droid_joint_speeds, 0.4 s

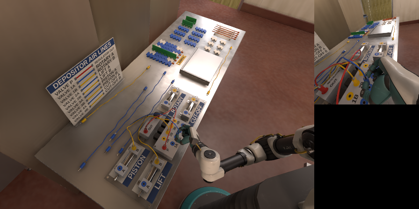R joints -22 16 115 -46 -93 152, 273 -462 923, 58 -51 -63, -65 -76 3, 3, tips 18 33 107, 18 58 108, 7 45 63, -10 43 56, -22 42 51. Torso joints 411. Base. Camera 514 -133 1688, -21 -55 -81, -96 26 7

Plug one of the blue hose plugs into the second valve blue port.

[0.00, -0.02, -0.08, -0.03, 0.05, 0.04, 1.00, 0.000, 0.000, 0.000, 0.000, 0.000, 0.000, 0.000, 0.000, 0.000, 0.000, 0.000, 0.000, 0.000, 0.000, 0.000, 0.000, 0.000, 0.000, 0.000]
